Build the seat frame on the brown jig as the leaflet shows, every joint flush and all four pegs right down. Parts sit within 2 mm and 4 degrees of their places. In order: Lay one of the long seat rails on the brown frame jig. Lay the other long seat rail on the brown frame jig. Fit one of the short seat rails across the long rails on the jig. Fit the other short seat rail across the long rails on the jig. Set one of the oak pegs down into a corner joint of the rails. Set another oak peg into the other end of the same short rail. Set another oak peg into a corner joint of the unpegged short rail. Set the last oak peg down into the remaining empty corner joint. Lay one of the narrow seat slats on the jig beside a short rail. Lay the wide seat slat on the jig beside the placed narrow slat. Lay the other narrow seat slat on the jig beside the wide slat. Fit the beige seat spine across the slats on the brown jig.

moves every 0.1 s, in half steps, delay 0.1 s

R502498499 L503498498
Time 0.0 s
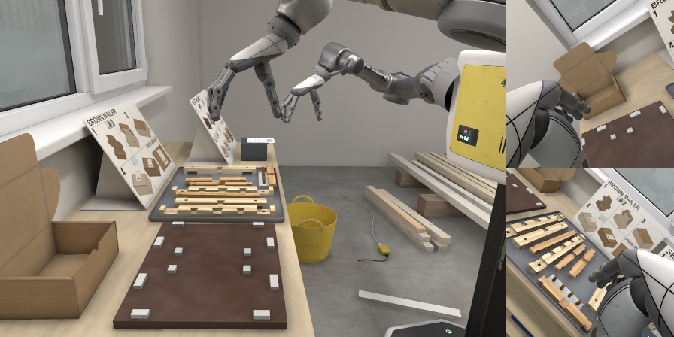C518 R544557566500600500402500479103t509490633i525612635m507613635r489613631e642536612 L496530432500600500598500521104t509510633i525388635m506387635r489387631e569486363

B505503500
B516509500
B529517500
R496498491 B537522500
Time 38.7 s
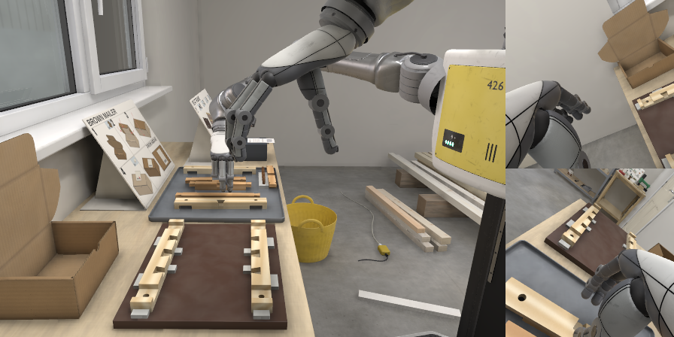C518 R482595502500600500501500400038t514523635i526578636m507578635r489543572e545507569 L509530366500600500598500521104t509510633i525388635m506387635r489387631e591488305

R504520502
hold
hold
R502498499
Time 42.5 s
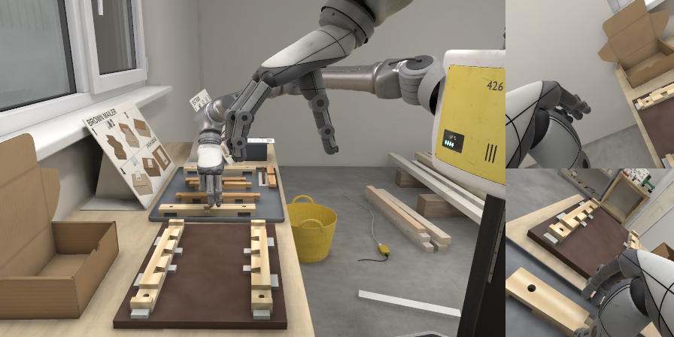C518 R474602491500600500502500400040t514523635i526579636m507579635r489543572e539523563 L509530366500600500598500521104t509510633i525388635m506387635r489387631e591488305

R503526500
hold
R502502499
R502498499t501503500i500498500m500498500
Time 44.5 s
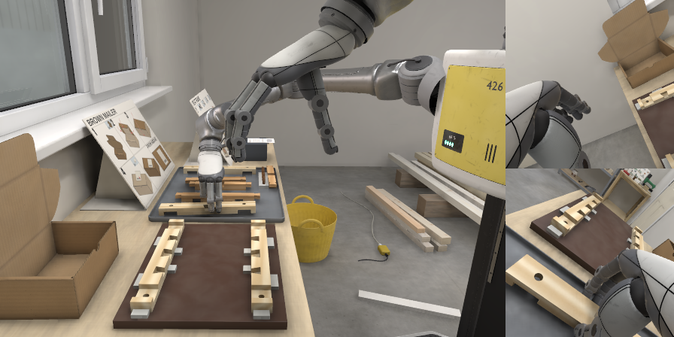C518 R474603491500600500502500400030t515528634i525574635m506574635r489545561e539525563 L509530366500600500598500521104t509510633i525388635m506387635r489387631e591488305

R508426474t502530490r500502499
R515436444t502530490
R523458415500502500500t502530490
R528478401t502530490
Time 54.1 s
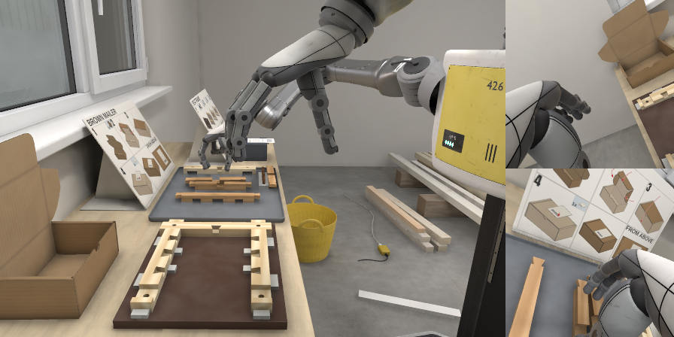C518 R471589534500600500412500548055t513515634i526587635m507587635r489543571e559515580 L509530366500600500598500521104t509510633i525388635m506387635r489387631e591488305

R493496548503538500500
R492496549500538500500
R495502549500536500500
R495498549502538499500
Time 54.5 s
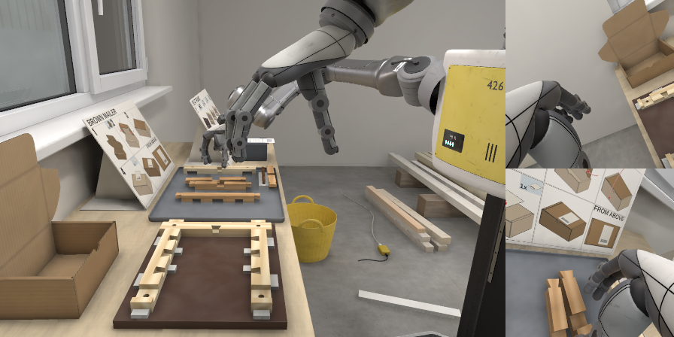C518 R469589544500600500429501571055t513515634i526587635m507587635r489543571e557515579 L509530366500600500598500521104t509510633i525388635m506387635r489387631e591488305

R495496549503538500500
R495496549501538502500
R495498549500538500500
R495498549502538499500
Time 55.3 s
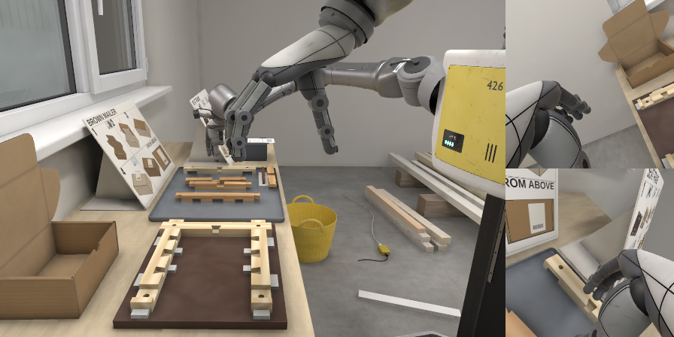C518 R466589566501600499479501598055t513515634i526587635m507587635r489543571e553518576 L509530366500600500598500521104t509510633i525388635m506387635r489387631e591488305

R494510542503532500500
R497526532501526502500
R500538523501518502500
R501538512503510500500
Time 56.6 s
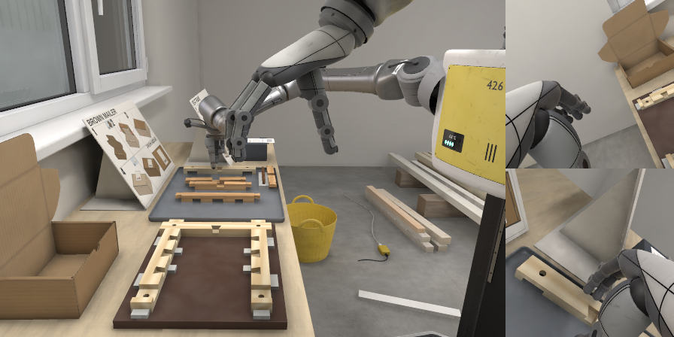C518 R465599576500600496500504600055t513515634i526587635m507587635r489543571e549524573 L509530366500600500598500521104t509510633i525388635m506387635r489387631e591488305

R503510508490500500500
R502508503
R503506500
R503506498
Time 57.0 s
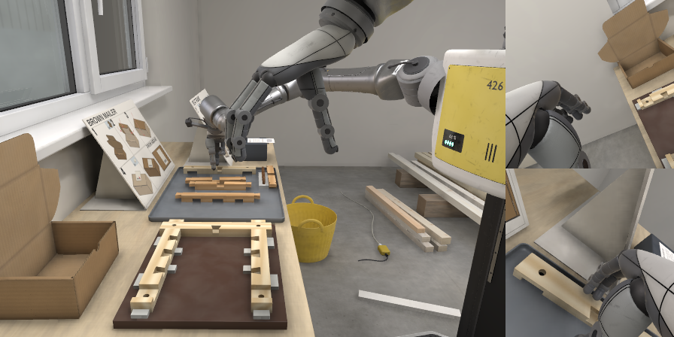C518 R465601577500600492500508600055t513515634i526586635m507587635r489543571e550525574 L509529366500600500598500521104t509510633i525388635m506387635r489387631e591488305

hold
R502506493m499500500
R502506489
R501506484
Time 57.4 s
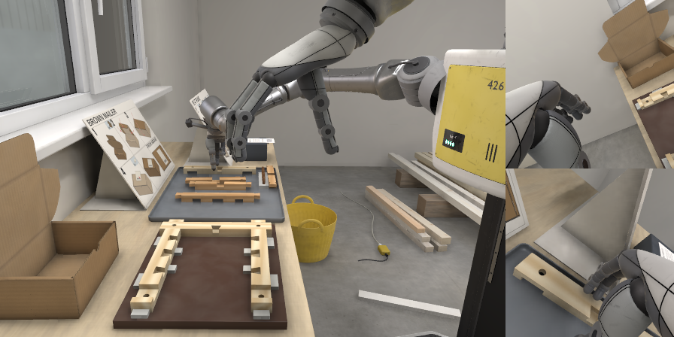C518 R465601576500600492500508600056t513515634i526588635m507587635r489543571e550525574 L509530366500600500598500521104t509510633i525388635m506387635r489387631e591488305

R502506483
R502506483i500496500
R502506483
R502506483i499495500
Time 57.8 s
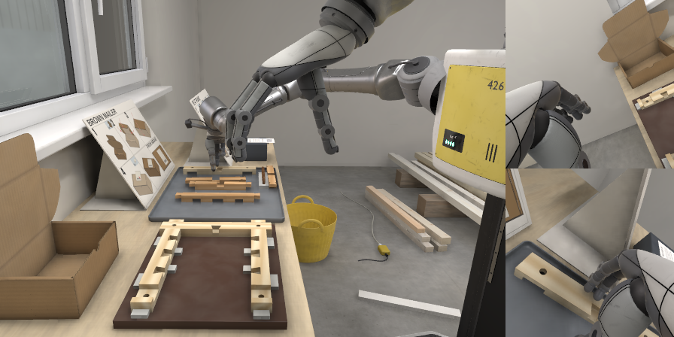C518 R465601573500600493501507600057t513515634i526590635m506587635r489543571e549526573 L509530366500600500598500521104t509510633i525388635m506387635r489387631e591488305

R502506483i499495500m501500500
R502506483i499494500
R502506483
R502506483
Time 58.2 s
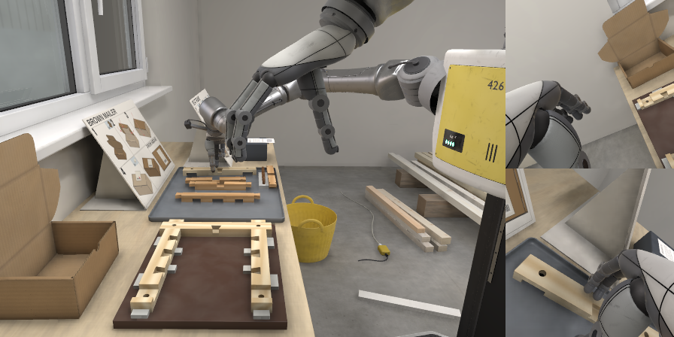C518 R465601571500600493500507600056t513515634i525587635m507587635r489543571e549526573 L509530366500600500598500521104t509510633i525388635m506387635r489387631e591488305

R502506483m500500501
R504506485i500496501
R504504485e492498493
R502502489
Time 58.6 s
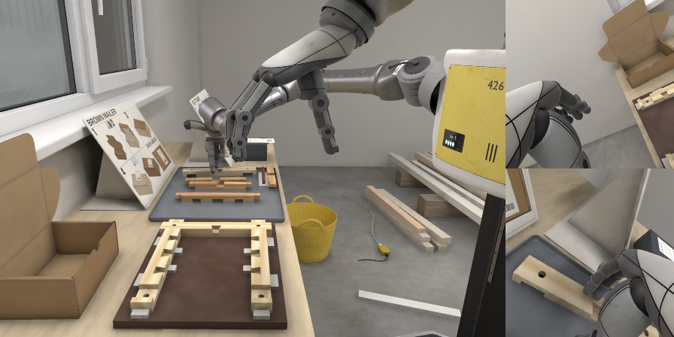C518 R465601568500600493500507600054t513515634i525585636m507587635r489543571e548526572 L509530366500600500598500521104t509510633i525388635m506387635r489387631e591488305

R502500496t500502500i500496500m500498500
R502496506502500499500t501505500i500494499m500495500
R502494513506500501500m500494500
R502492519508500501500t501504500i500498500m500494500
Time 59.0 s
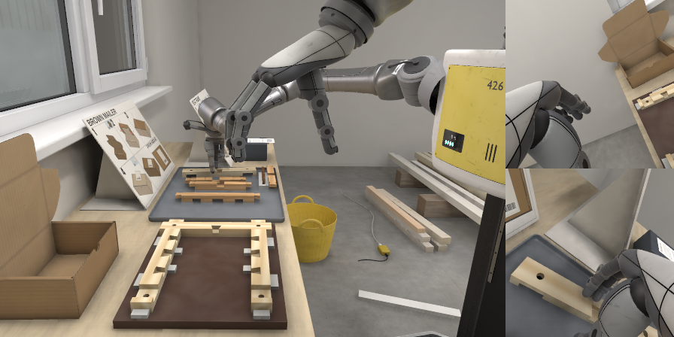C518 R465601569500600494500506600045t513519634i525579635m507583636r489543571e548525572 L509530366500600500598500521104t509510633i525388635m506387635r489387631e591488305

R503492520507500500500t500502500i500499500m500499500
R502494519507500500500t501510498i500495499m500496498r500500498
R500498517506500501500t500502500i501500500m500499500r499500500
R501498512t500503500i500499500m500497500r499500500
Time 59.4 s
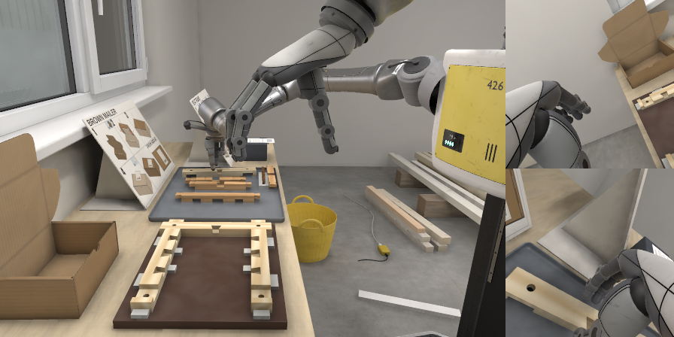C518 R465600574500600499500501600035t515526633i525576635m507578635r489543570e548525572 L509529366500600500598500521104t509510633i525388635m506387635r489387631e591488305

Rt499497501i500503501m500501501r500500501
Ri500502500
hold
R503498498
R503498498503494500500
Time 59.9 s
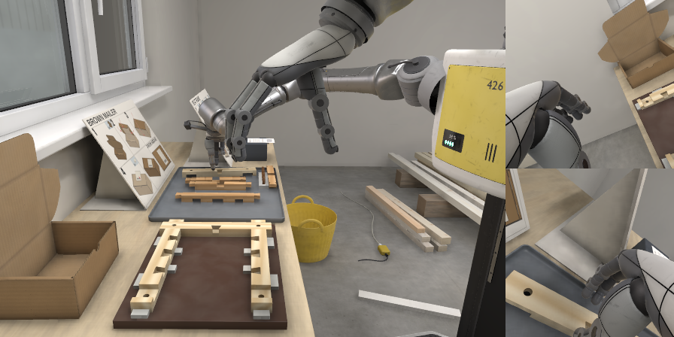C518 R465600574500600500500500600040t514523634i526579635m507579636r489543571e548525572 L509530366500600500598500521104t509510633i525388635m506387635r489387631e591488305

R502500496503488500500
R504508495500486500500
R505518496500486500500
R503522498
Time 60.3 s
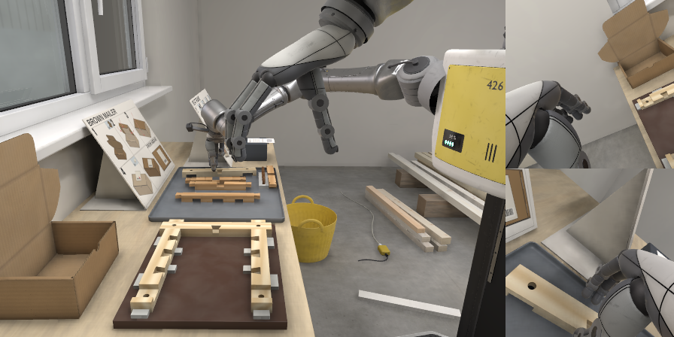C518 R465603574500600501491499600040t514523634i526579635m507579636r489543571e550526573 L509529366500600500598500521104t509510633i525388635m506387635r489387631e591488305

R502518499
R502510499
hold
hold
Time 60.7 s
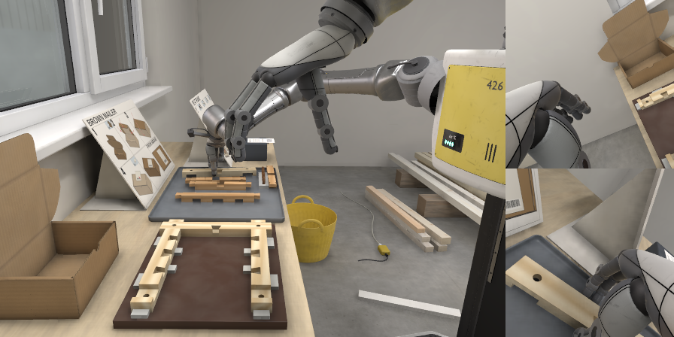C518 R465606574500600501490499599040t514523634i526579635m507579636r489543571e550527573 L509530366500600500598500521104t509510633i525388635m506387635r489387631e591488305

Rt500502500i500499500m500498500
Rt501505500i500495500m500494500
Rt501505500
Rt501505500i500495500m500494500
Rt500505499i500498500m500497499
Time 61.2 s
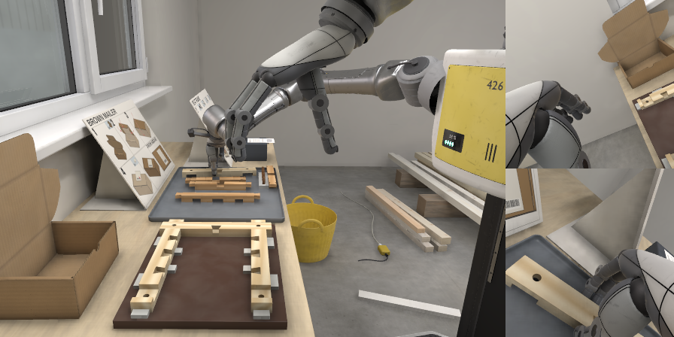C518 R465606574500600501490499599033t514526634i526576635m507575636r489543571e550527573 L509530366500600500598500521104t509510633i525388635m506387635r489387631e591488305

R502498499t501517496i499493499m499492497r500500498
Rt503528491i498488496m499487494r500500497
Rt503530490i498487496m499485494r500500497
Rt503531490i498485496m499484494r500500497
Rt503530490r500500497
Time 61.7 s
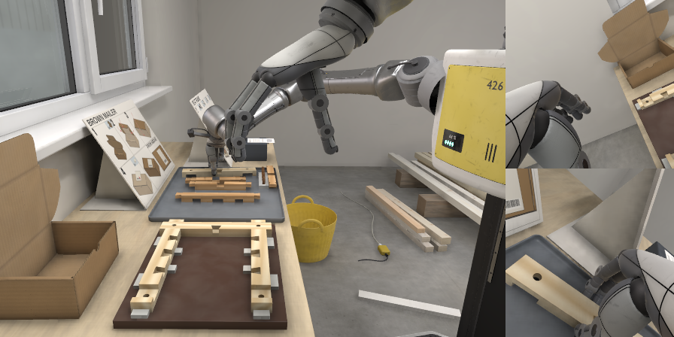C518 R465606574500600501490499599030t515528634i525574635m506574635r489543568e550527573 L509530366500600500598500521104t509510633i525388635m506387635r489387631e591488305

Rt503530490r500500497
Rt503530489r500501497
Rt503530490r500501497
R502494499t502530490r500501497
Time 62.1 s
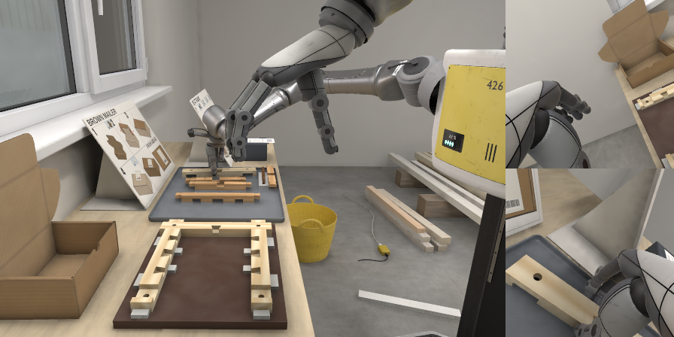C518 R465606574500600501490499599030t515528634i525574635m506574635r489544563e550527573 L509530366500600500598500521104t509510633i525388635m506387635r489387631e591488305

R502478499t502530490
R503458498500498500500t502530490r500501498
R504434489500494500500t502530490
R505420474500488500500t502530490r500502499e505460506 Le497502502
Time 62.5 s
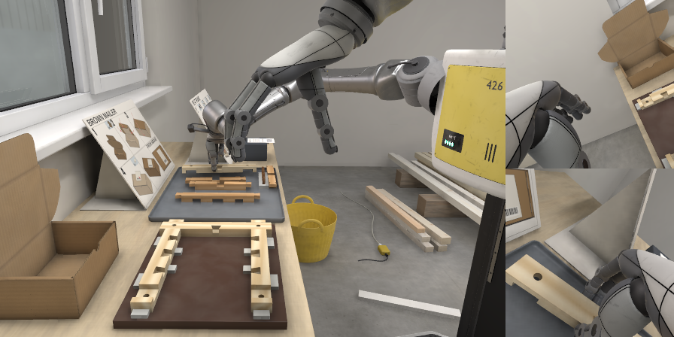C518 R465600574500600501489499599030t515528634i525574635m506574635r489545561e550525574 L509530366500600500598500521104t509510633i525388635m506387635r489387631e591488305

R505434451500478500500t502530490e505466504
R508460431499468498500t502530490e505480506
R508480421499464498500t502530490e501490502
R510492420500462500500t502530490
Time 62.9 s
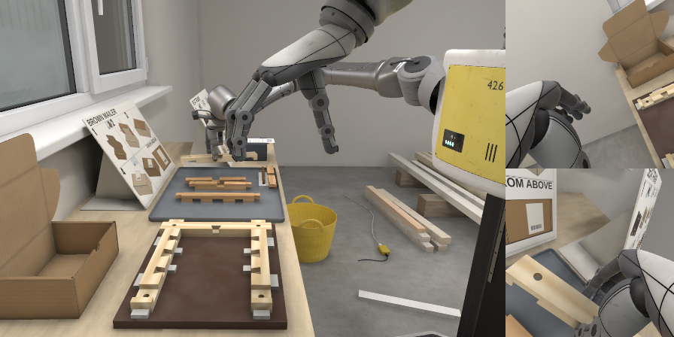C518 R466589562500600501471499596030t515528634i525574635m506574635r489547560e553518576 L509529366500600500598500521104t509510633i525388635m506387635r489387631e591488305

R510496420500462500500t501530490
R511496422499462498500t501530490
R511498422497462500500t501530490
R510498420497462500500t501530490
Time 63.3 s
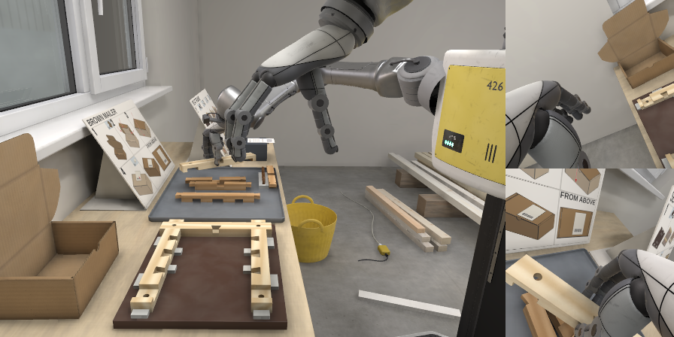C518 R468588543500600501442499581030t515528634i525574635m506574635r489547560e553518576 L509530366500600500598500521104t509510633i525388635m506387635r489387631e591488305

R510498420500464500500t501530490e486502491
R510496420500464500500t501530490
R510498420500462500500t501530490m500485495
R510498420497462500500t501530490
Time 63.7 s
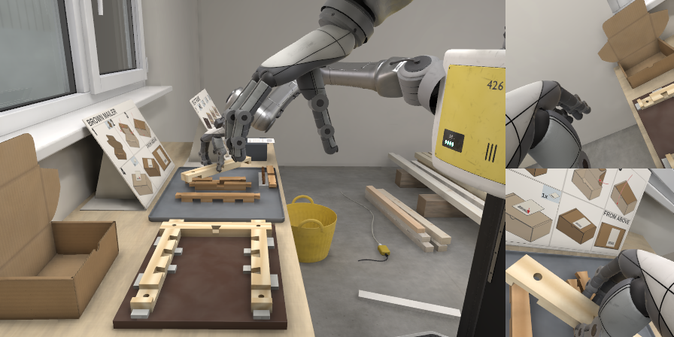C518 R469588528500600501424499565030t515528634i525574635m506574635r489547560e551518574 L509530366500600500598500521104t509510633i525388635m506387635r489387631e591488305

R511498422497462500500t501530490
R511498422500462500500t500530490
R509496423500462500500t500530490
R509496423498464501500t500530490e477504480
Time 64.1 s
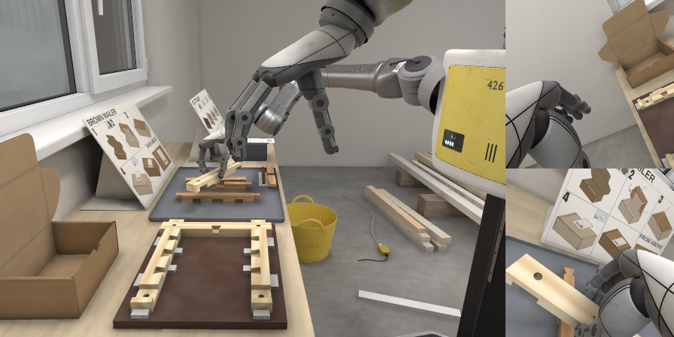C518 R471588511500600501409499541030t515528634i525574635m507574636r489547560e548521572 L509530366500600500598500521104t509510633i525388635m506387635r489387631e591488305

R511498422498464501500t500530490
R511498422499462498500t500530490
R510496420499462498500t500530490
R509496423498462501500t500530490
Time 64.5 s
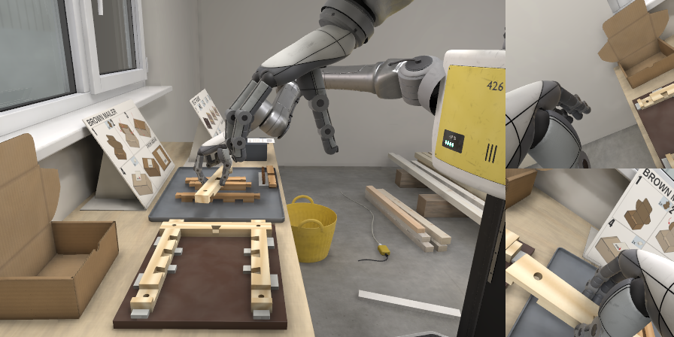C518 R473588494500600501401500514030t515528634i525574635m507574636r489547560e543522568 L509530366500600500598500521104t509510633i525388635m506387635r489387631e591488305

R511498422498462501500t500530490
R509498423500464500500t500530490e472508466
R509498423500464500500t500530490e472506466
R509498423498462501500t500530490e472502466
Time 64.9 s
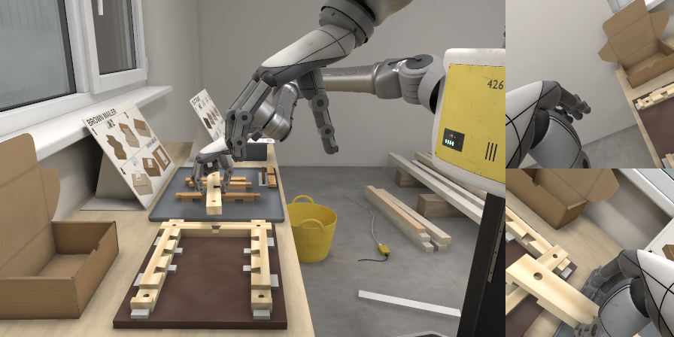C518 R474588477500600501401500486030t515528634i525574635m507574636r489547560e538524562 L509529366500600500598500521104t509510633i525388635m506387635r489387631e591487305

R511500422497462500500t500530490e474508465 Le497504502
R509494423499462498500t499530490e473506460
R511496422500462500500t499530490e471506454
R509498423498464501500t499530490e472504456
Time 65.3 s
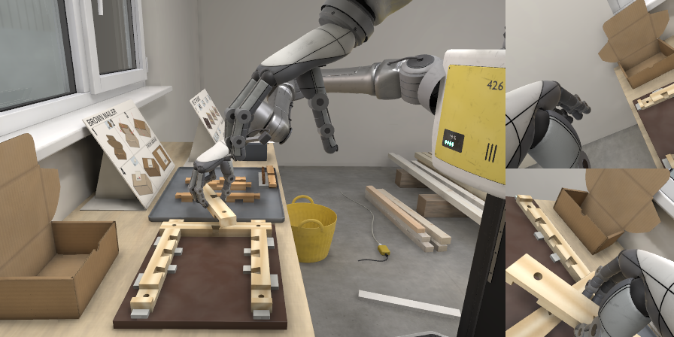C518 R476588460500600501409500458030t515528634i525574635m507574636r489547560e532525554 L509529366500600500598500521104t509510633i525388635m506387635r489387631e591487305

R509496423498464501500t499530490
R509496423498462501500t499530490
R509496423498462501500t499530490
R509498423500464500500t499530490i499486496
